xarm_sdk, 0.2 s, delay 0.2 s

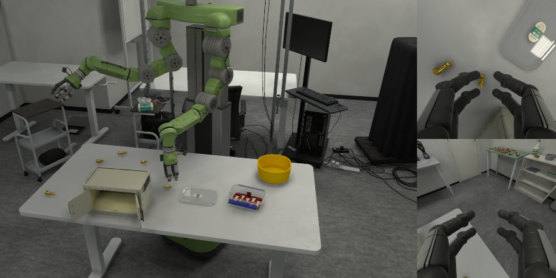R 600 -474 403, 82 -20 -54, -24 -97 0, 40, tips 18 -28 147, 18 28 146, -18 28 147, -18 -28 146. L 466 186 71, -1 3 -100, 58 82 2, 23, tips 18 20 146, 18 -19 146, -18 -19 146, -18 19 146. Base. Camera 1671 1272 1130, -72 -51 -46, -58 82 0
right.set_servo_cartesian([599.7, -474.2, 402.9, 179.9, -57.5, -13.8])
right.set_gripper_position(268)
right.move_thumb(18.4, -27.7, 146.7)
right.move_index(18.4, 28.1, 146.5)
right.move_middle(-18.4, 27.6, 146.5)
right.move_ring(-18.4, -28.0, 146.5)
left.set_servo_cartesian([465.5, 185.5, 70.8, 178.7, -1.3, 144.8])
left.set_gripper_position(154)
left.move_thumb(18.4, 19.6, 146.4)
left.move_index(18.4, -19.3, 146.3)
left.move_middle(-18.4, -19.3, 146.3)
left.move_ring(-18.4, 19.3, 146.2)
base.move(0.0, 0.0, 0.0)

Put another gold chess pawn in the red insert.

right.set_servo_cartesian([599.6, -474.3, 402.9, 179.9, -57.5, -13.7])
right.set_gripper_position(271)
right.move_thumb(18.4, -27.8, 146.7)
right.move_index(18.4, 28.4, 146.4)
right.move_middle(-18.4, 27.5, 146.5)
right.move_ring(-18.4, -28.4, 146.4)
left.set_servo_cartesian([461.0, 175.6, 60.7, 180.0, -3.0, 137.0])
left.set_gripper_position(156)
left.move_thumb(18.4, 19.7, 146.4)
left.move_index(18.4, -19.6, 146.3)
left.move_middle(-18.4, -19.6, 146.3)
left.move_ring(-18.4, 19.6, 146.3)
